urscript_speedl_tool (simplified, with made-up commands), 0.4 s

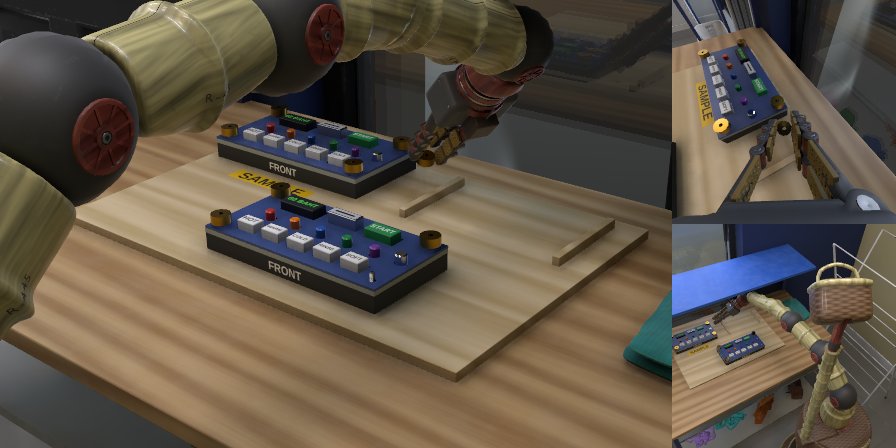R 105 523 1354, -29 68 67, 92 0 40, 22. Base. Camera 589, -1 42 91, 100 3 0

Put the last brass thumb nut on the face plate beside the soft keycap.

speedl(in_tool([-0.089, -0.136, -0.148, -0.05, -0.01, 0.03]), a=5)
rq_move(224)
set_base([0.000, 0.000, 0.000])
